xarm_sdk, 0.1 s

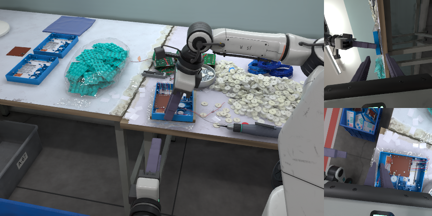R 360 -506 41, 26 3 -96, 12 -99 0, 14. L 368 -365 25, 9 -100 0, 0 0 -100, 52. Camera 253 176 625, 14 -76 -63, -98 -20 1
right.set_servo_cartesian([359.5, -505.9, 40.9, -180.0, -15.3, 6.7])
right.set_gripper_position(93)
left.set_servo_cartesian([368.2, -365.3, 24.7, -90.1, -0.1, -175.0])
left.set_gripper_position(345)

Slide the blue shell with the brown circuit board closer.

right.set_servo_cartesian([359.2, -506.1, 41.0, -180.0, -15.3, 6.7])
right.set_gripper_position(0)
left.set_servo_cartesian([368.2, -365.3, 24.6, -90.1, -0.1, -175.0])
